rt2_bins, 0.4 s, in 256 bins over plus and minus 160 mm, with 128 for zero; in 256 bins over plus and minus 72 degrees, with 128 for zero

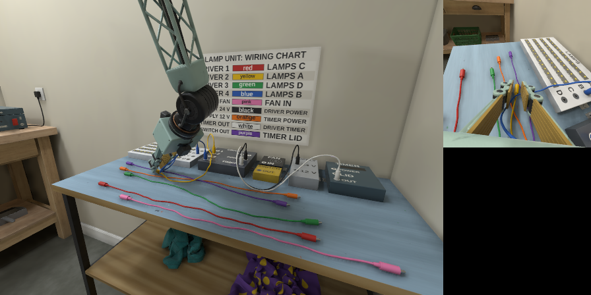R 745 -164 875, 26 66 -70, 93 -38 -1, 23. Camera 185 -648 1155, 89 36 -29, 38 -92 0

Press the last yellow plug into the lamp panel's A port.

0 128 127 126 128 128 128 255
